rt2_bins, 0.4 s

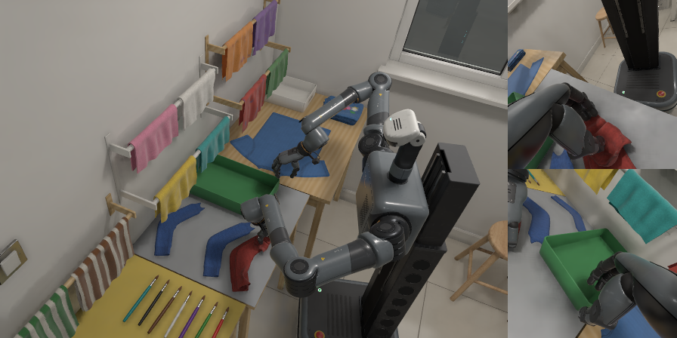R 401 -241 132, 0 0 -100, 100 5 0, 40, tips 17 19 123, 26 75 124, 6 75 124, -15 75 121. L 448 19 20, 11 10 -99, 70 70 15, 37, tips 17 -22 123, 26 -73 124, 6 -77 124, -15 -74 121. Base. Camera 465 1039 1346, 4 -73 -68, -99 -12 7

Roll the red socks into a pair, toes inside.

0 128 128 128 128 128 128 149 128 128 128 128 128 128 128 128 128 128 128 128 129 129 127 131 125 128 171 128 127 128 128 129 128 128 130 128 128 130 128 128 128 128
